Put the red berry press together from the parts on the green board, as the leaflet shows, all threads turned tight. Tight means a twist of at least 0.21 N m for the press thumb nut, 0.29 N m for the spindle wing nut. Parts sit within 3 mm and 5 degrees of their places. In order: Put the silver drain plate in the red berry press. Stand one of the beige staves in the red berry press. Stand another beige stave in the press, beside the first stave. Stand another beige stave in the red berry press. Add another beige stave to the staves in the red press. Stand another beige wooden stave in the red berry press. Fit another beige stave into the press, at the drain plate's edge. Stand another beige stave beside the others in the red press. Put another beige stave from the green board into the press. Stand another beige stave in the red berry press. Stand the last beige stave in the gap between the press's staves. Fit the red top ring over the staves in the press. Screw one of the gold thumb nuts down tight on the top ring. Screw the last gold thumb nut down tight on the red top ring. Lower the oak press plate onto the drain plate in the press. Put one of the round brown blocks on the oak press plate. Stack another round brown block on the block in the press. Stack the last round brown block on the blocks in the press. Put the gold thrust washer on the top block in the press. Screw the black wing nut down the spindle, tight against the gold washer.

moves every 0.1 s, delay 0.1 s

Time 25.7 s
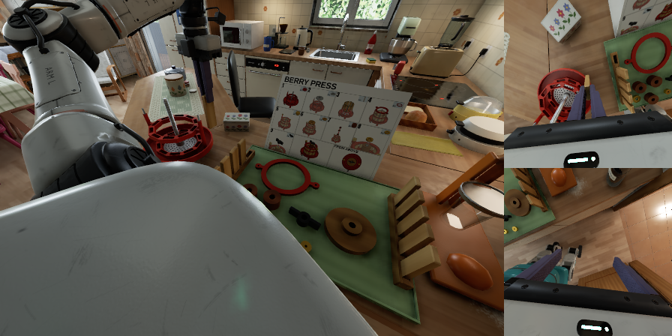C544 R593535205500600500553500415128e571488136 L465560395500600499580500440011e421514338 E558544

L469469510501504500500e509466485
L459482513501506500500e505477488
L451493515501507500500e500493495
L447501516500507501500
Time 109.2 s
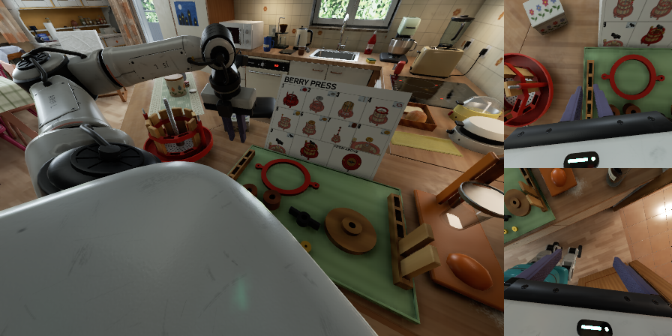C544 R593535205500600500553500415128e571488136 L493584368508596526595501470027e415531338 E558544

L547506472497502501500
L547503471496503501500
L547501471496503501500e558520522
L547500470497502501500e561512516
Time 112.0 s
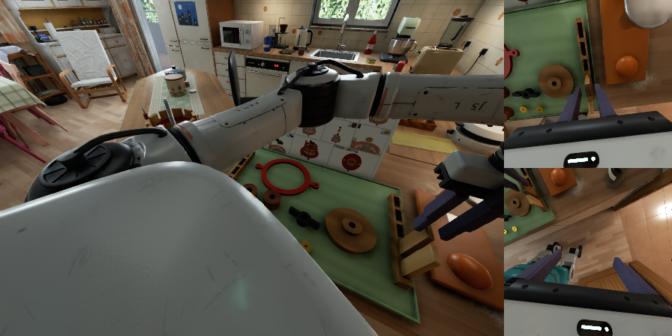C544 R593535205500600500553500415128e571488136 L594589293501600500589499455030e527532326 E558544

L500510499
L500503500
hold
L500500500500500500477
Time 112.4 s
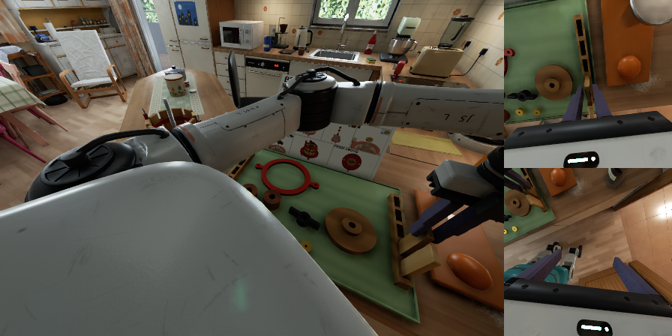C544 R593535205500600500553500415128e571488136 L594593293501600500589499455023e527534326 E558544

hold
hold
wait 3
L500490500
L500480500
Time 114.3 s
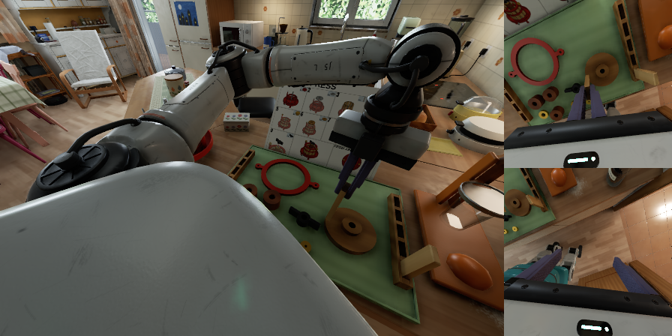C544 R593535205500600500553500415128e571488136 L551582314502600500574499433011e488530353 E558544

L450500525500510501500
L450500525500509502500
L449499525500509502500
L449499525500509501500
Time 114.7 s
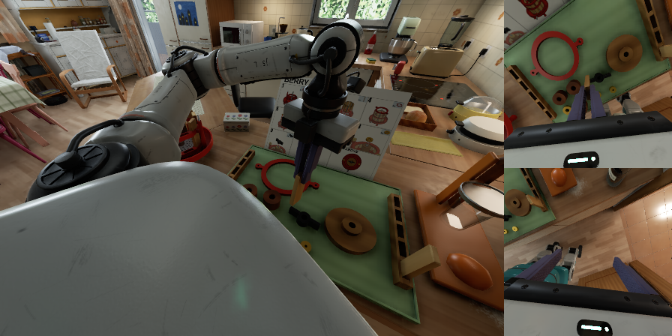C544 R593535205500600500553500415128e571488136 L530581325501600500564499423011e463533357 E558544

L449498526500509501500
L450497526500509501500
L450496525500509501500
L450495524500509501500
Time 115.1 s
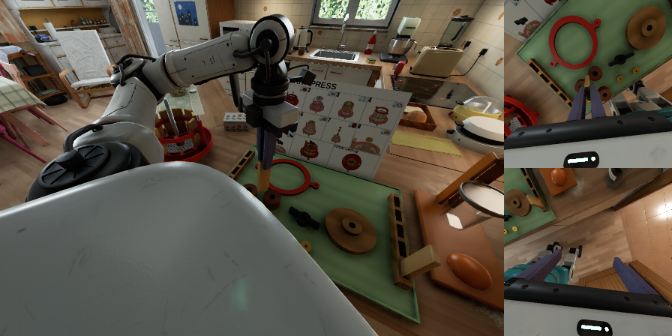C544 R593535205500600500553500415128e571488136 L508580337501600500553499415011e437536352 E558544

L451490524500509501500
L452486524500509501500
L453483524501509501500
Re500500500 L453480524501508501500e472496474
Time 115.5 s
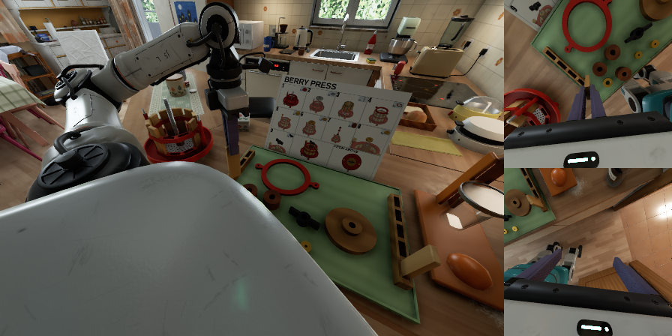C544 R593535205500600500553500415128e571488136 L486576347501600499540499409011e417538340 E558544

L454478524500508500500e474485472
L454477523500508501500e477477472
L455477523501508501500e481478474
L455477523501509501500e485479476
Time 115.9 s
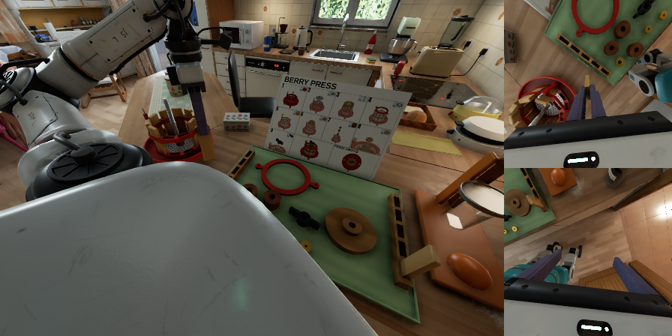C544 R593535205500600500553500415128e571488136 L466567358501600499529499404011e405533328 E558544

L455477523500509500500e489477478
L455478522500508500500e493475480
L457479521501508501500e497472483
L461481520501507501500e500470484
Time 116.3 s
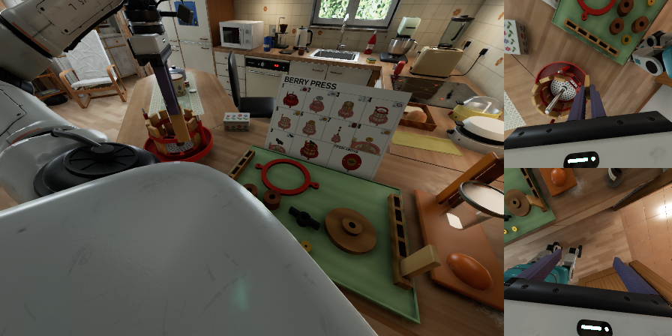C544 R593535205500600500553500415128e571488136 L446557368501600499516499401011e400523318 E558544

L471485516501505500500e502473487
L480490511501504500500e503480491
L490495506e502490496
hold
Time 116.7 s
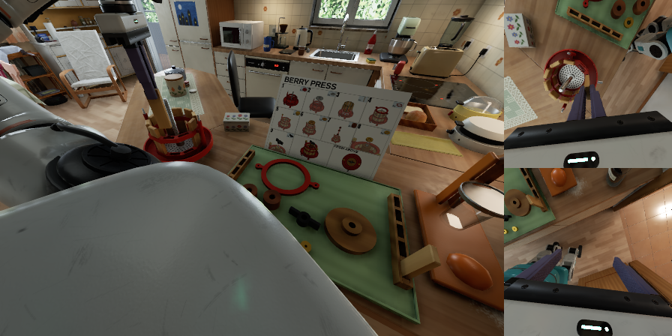C544 R593535205500600500553500415128e571488136 L433550374501600500508500400011e401512313 E558544

L500500500
hold
L500502500
L500509500e499496495
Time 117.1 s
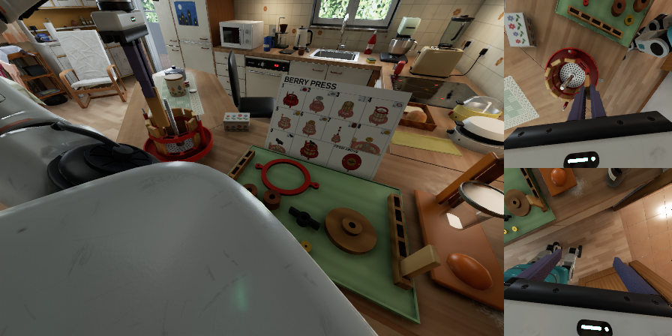C544 R593535205500600500553500415128e571488136 L432550375501600500507500400011e401511313 E558544

L500516500e499493492
L500521500e497499493
L500523500
L500519500
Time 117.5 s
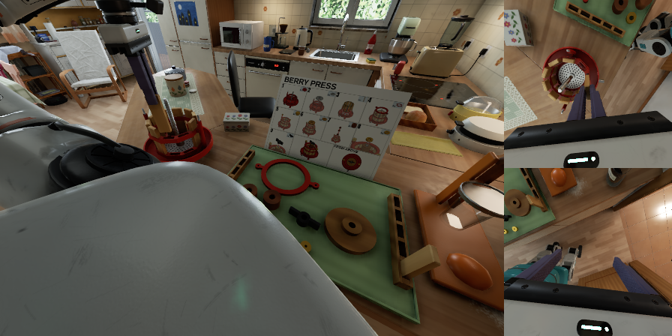C544 R593535205500600500553500415128e571488136 L432556375500600500507500400011e400510310 E558544

L500515500
L500517500
L500523500
L500529500
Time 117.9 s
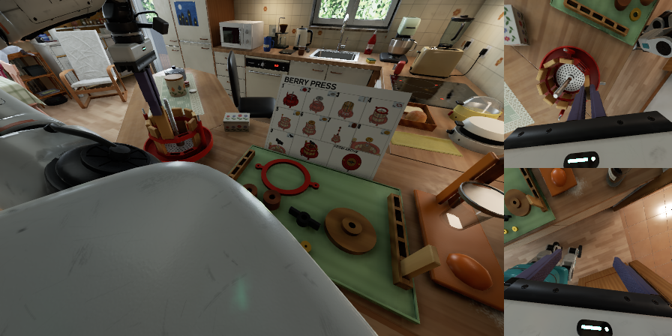C544 R593535205500600500553500415128e571488136 L432564375501600500507500400011e398512309 E558544

L500532500
L500527500
L500520500
L500515499
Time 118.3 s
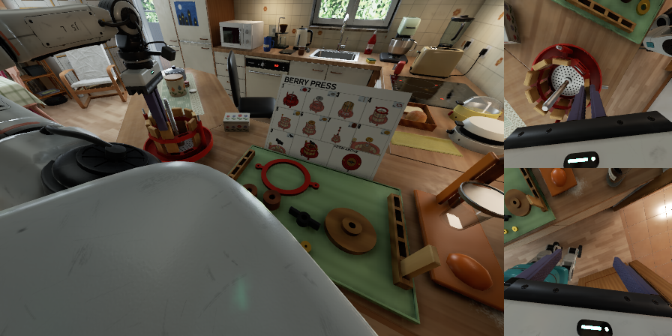C544 R593535205500600500553500415128e571488136 L432577375501600500507500400011e397515309 E558544

L500512499500500500510
L500507500500500500508
hold
hold
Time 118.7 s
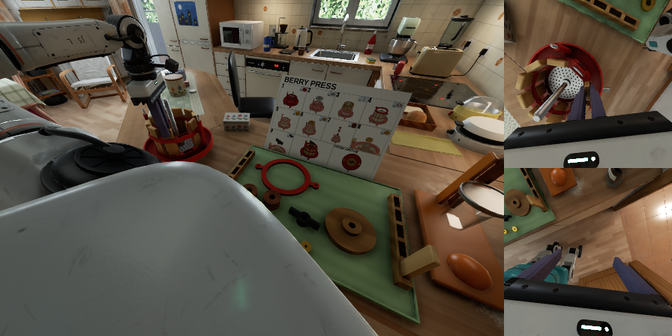C544 R593535205500600500553500415128e571488136 L432582375500600500507500400011e397516308 E558544

hold
hold
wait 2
L500491500
L501481500
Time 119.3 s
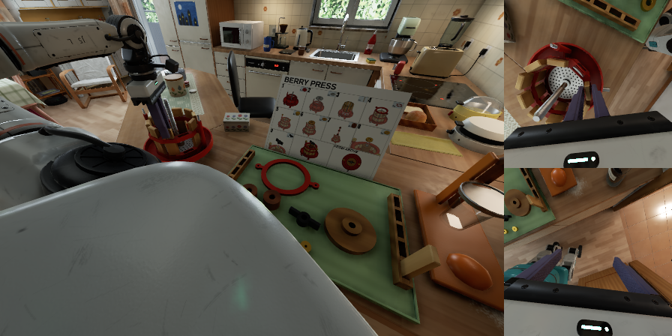C544 R593535205500600500553500415128e571488136 L432582375500600500507500400019e397516308 E558544

L505479498500499500500
L512483495500498500500
L525493490500496500500e502499504
L537504485500494500500e503501507
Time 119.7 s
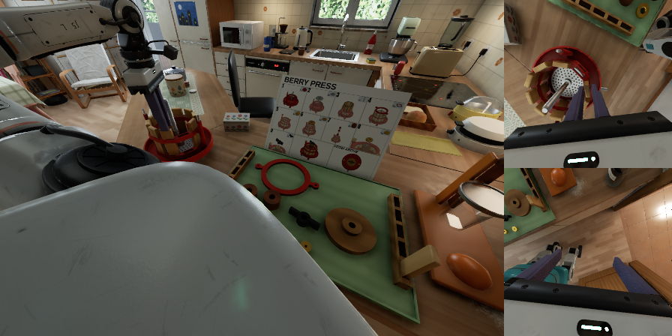C544 R593535205500600500553500415128e571488136 L434574374501600500509500400019e398514309 E558544

L544512482500492500500
L547516480500491500503
L548518479500492500500
L548518479500492499505
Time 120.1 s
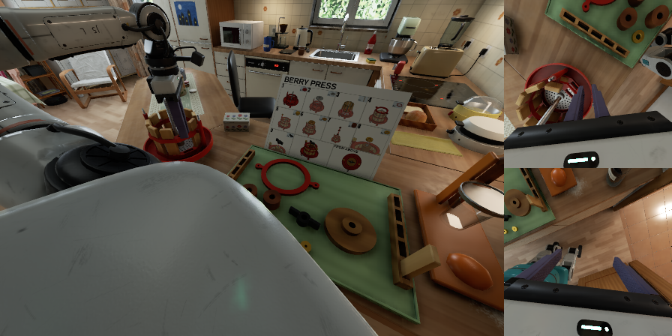C544 R593535205500600500553500415128e571488136 L452578366500600500520501402019e400514313 E558544

L548517478499491499500
L548516477499491499500
L548515477500492499500e520514533
L548514477500491499504e524522537
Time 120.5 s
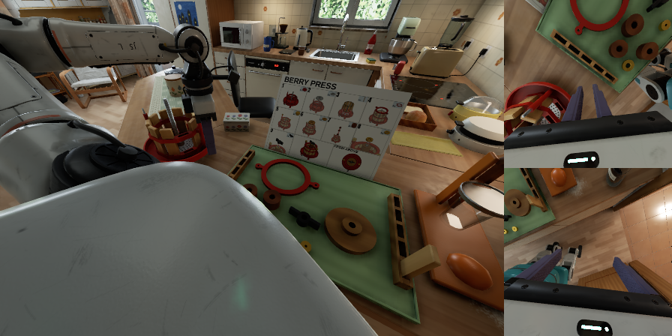C544 R593535205500600500553500415128e571488136 L473586356500600500532500405024e406515324 E558544

L548512476500491499500
L548509475500491499500
L548505474500491499500
L549502474500491500504
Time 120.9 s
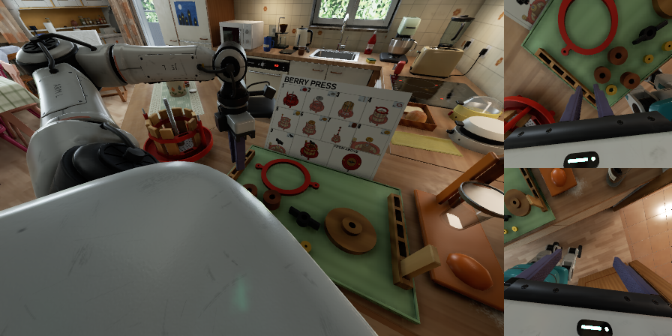C544 R593535205500600500553500415128e571488136 L494591346500600500544500410028e419527341 E558544

L549500473500491500500e571559530
L549499472499491500500e570536520
L548497471500491500500e567515513
L547496471500491500500e562501508
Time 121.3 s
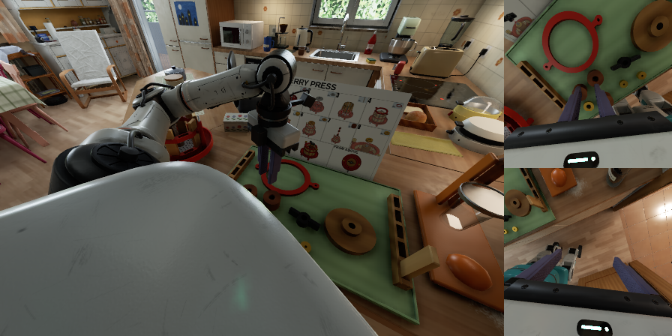C544 R593536205500600500553500415128e571488136 L515592334500600500556500417032e448551354 E558544

L547496470500491499500e556490504
L546496470500491499500e553484500
L546495469500491499500e552479496
L546495469499491499500e549474492
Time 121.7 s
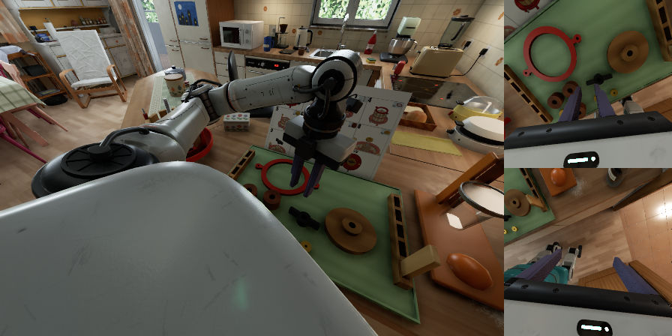C544 R593535205500600500553500415128e571488136 L536589321499600501567501426032e475548356 E558544

Re500500500 L545496468499491499500e546471488
L545495468499491499500e546475483
L545495468499491499500e546485479
L545496467499491499500e545491475
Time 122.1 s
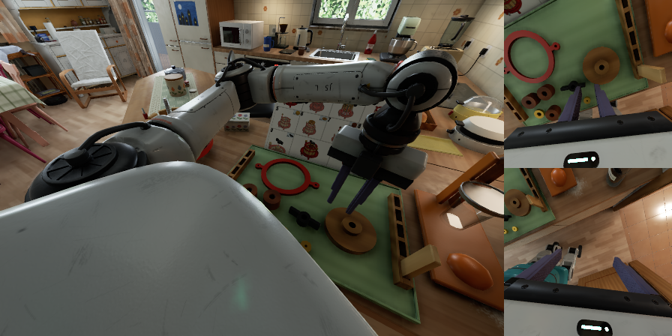C544 R593535205500600500553500415128e571488136 L555587307499600501577501436032e497536350 E558544

L544496466500492499500e544495471
L543495466500492499500e541495468
L542495467499492498500
L538497470499492498500
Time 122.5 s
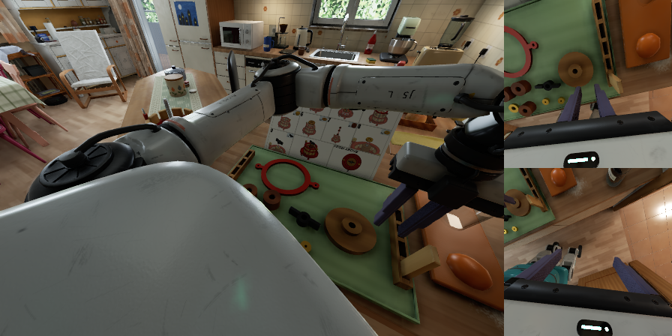C544 R593535205500600500553500415128e571488136 L574585292499600501584502446032e517532337 E558544

L529499477499494499500
L519500484499496499500
L509500492
L503500498
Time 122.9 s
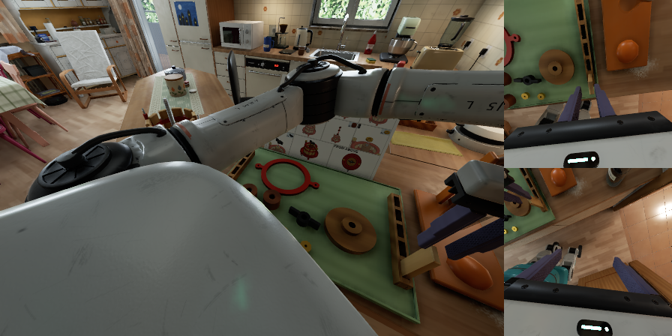C544 R593535205500600500553500415128e571488136 L587584282499600501589501454032e527530325 E558544

hold
hold
L500509499500500500497
L500518499500500500491
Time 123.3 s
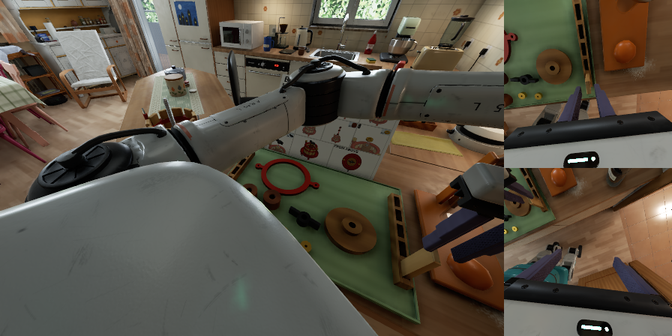C544 R593535205500600500553500415128e571488136 L588584281500600500589500455032e528530324 E558544

L501521500
L501518501
L500510500
L500503500
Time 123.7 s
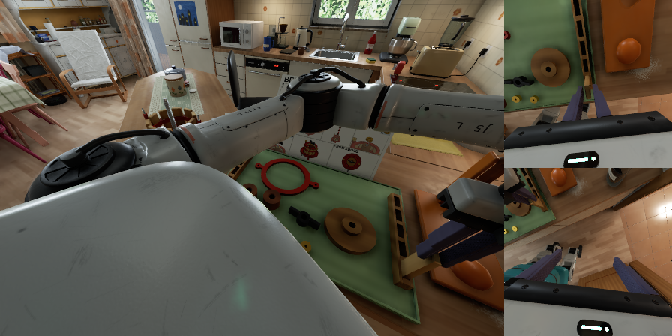C544 R593535205500600500553500415128e571488136 L588592281500600500589500455023e528534325 E558544

hold
L500500500500500500477
hold
hold
hold
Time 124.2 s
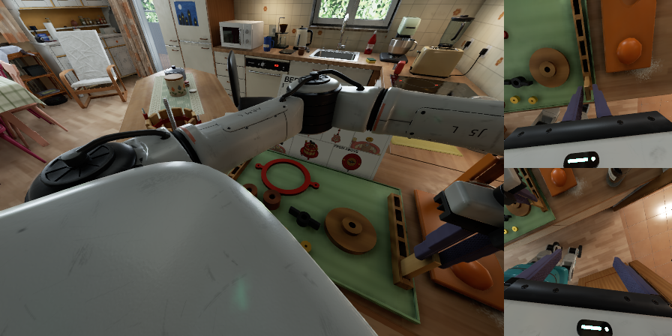C544 R593535205500600500553500415128e571488136 L588593281500600500589500455022e528535325 E558544

hold
hold
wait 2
L500490500
L499481500
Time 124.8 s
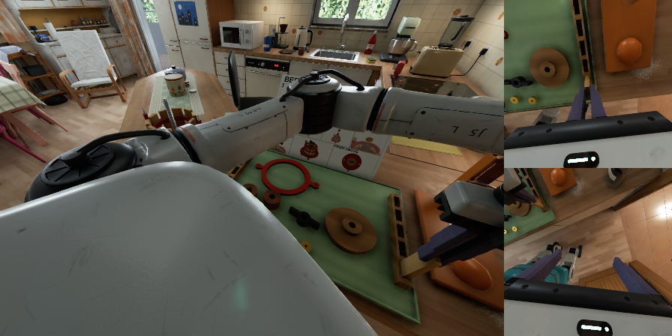C544 R593535205500600500553500415128e571488136 L588592281500600500589500455011e528535325 E558544

L496478502
L491480506500501500500
L479486515500502500500
L467493522500503500500e472493530
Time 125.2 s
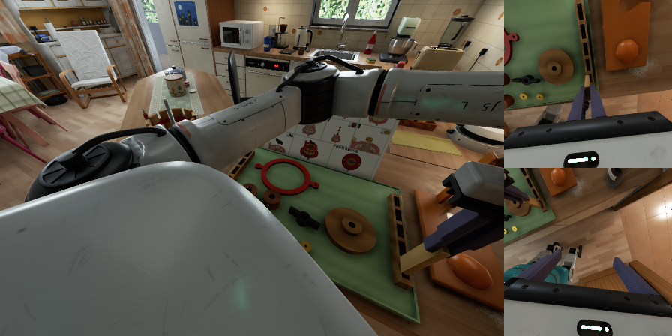C544 R593535205500600500553500415128e571488136 L585583283501600500589499454011e526531326 E558544

L459498527500503500500e465492534
L456499530500503501500e460496534
L455499530499503502500e458500531
L454499530499504502500
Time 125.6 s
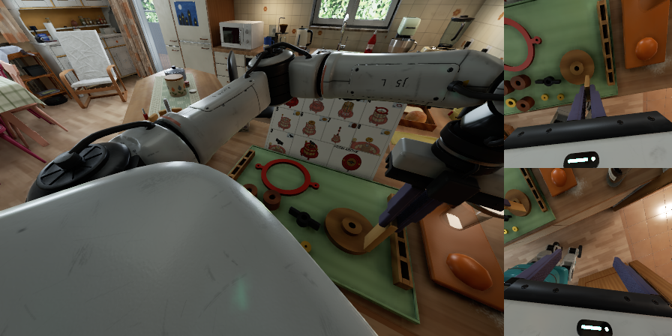C544 R593535205500600500553500415128e571488136 L567582295501600500586499450011e512529340 E558544

L454498530500504501500
L454499530500504501500
L454499530500503501500
L454499531500503501500
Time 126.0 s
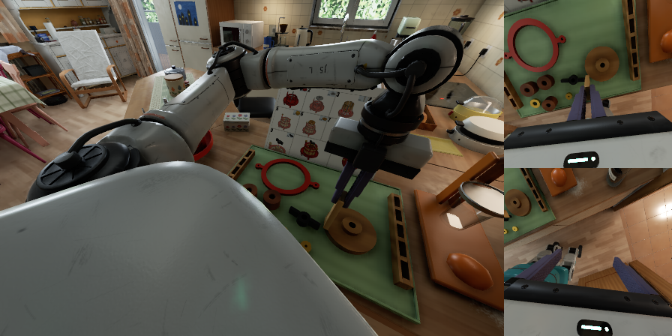C544 R593535205500600500553500415128e571488136 L548582309501600500583499445011e491530352 E558544

L454499531500504501500
L454499530500504501500
L454499530500503502500
L454499531500503501500
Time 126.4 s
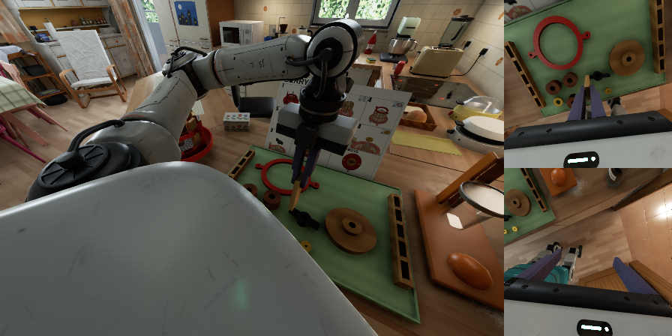C544 R593535205500600500553500415128e571488136 L528581322501600500580499441011e466533357 E558544

L454499531500504501500
L454498530500504501500
L455497530501503501500
L455496530501503501500
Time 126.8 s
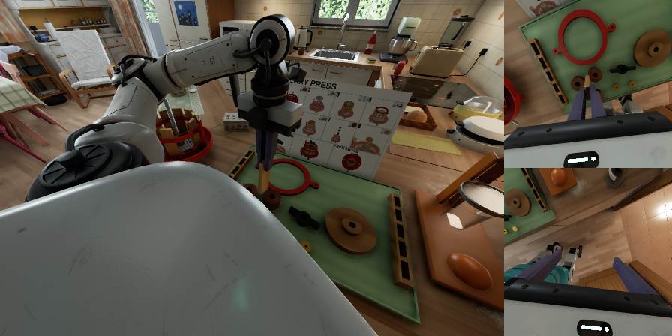C544 R593535205500600500553500415128e571488136 L508580335501600499577499436011e441536353 E558544

L456493530500504501500
L456489529500504501500
L457485529501503501500
L458482529501503501500
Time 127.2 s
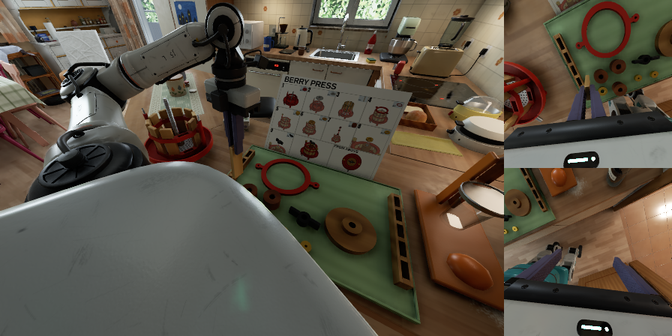C544 R593535205500600500553500415128e571488136 L488577348500600499573499432011e421537343 E558544

Re501500500 L458480528500503500500e477494480
L459479528500503500500e478484478
L459477528501503501500e482476479
Re497498500 L460476527501504501500e486475481
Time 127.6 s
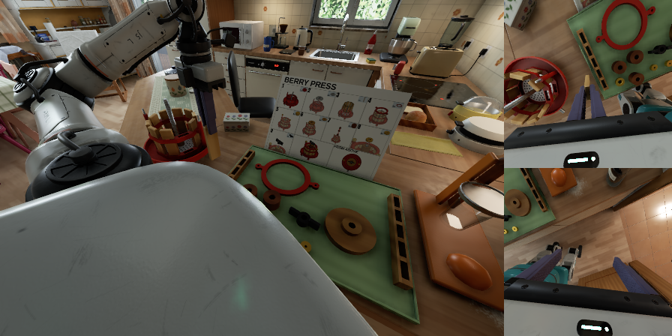C544 R593536205500600500553500415128e571488136 L470568361501600499570499429011e410535334 E558544

L460476527501504501500e490475483
L460475527501503500500e493475485
L463476525501503500500e497476488
L467478522e500477491
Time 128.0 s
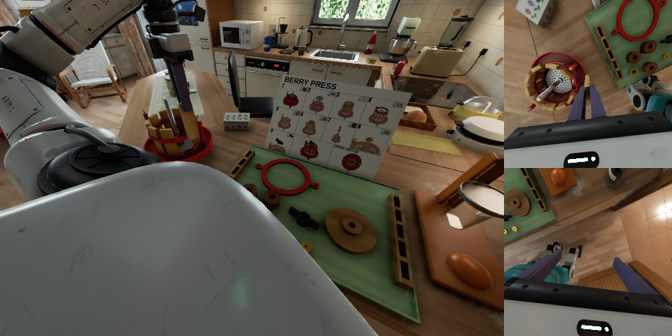C544 R593535205500600500553500415128e571488136 L453557373501600499567499425011e405524326 E558544

L475483517500502501500e502479493
L484488512e502483494
L492494506e501490496
hold
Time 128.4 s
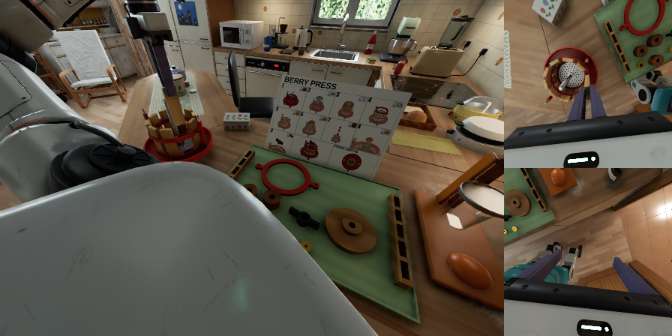C544 R593535205500600500553500415128e571488136 L443550379500600499565499424011e406515323 E558544

L500500500501500500500
hold
hold
L500509500e499497497
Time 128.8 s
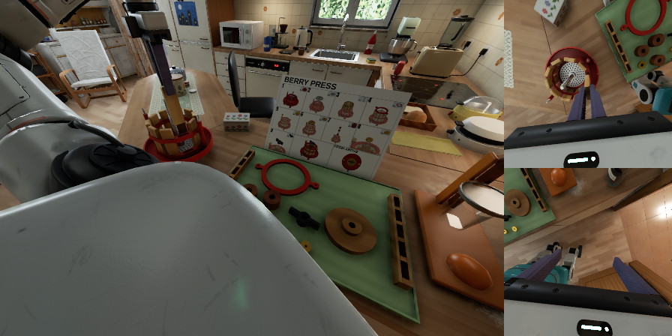C544 R593535205500600500553500415128e571488136 L443550379500600500565500424011e405514322 E558544

L501517501e497493491
L501522500e497491490
L500522500e497492490
L500519500e497497493
